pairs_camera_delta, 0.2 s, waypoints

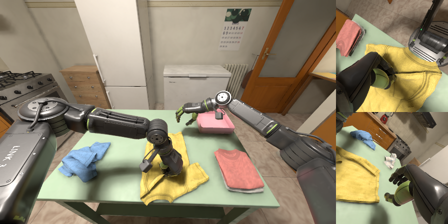R 81 52 599, -33 71 62, -92 -40 -4, 34, tips 15 22 124, 21 71 125, 4 71 125, -12 72 122, -28 74 109. L -10 255 469, -33 69 64, -88 -47 6, 0, tips 14 -41 122, 22 -51 126, 3 -47 125, -13 -48 122, -28 -50 110. Base. Camera 1311, 0 -81 -58

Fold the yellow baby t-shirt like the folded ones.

R: position x=+0 y=+0 z=+0 grip=+1 thumb thumb_x=+0 thumb_y=+0 thumb_z=+0 index index_x=+0 index_y=+1 index_z=+0 middle middle_x=+0 middle_y=+0 middle_z=+0 ring ring_x=+0 ring_y=+0 ring_z=+0 little little_x=+0 little_y=+0 little_z=+1 | L: position x=+4 y=-1 z=-1 rotation rx=+0.0 ry=+0.0 rz=-0.1 grip=+19 thumb thumb_x=+0 thumb_y=+18 thumb_z=+2 index index_x=-1 index_y=-18 index_z=+0 middle middle_x=+1 middle_y=-21 middle_z=+1 ring ring_x=-1 ring_y=-21 ring_z=+0 little little_x=+0 little_y=-20 little_z=+0
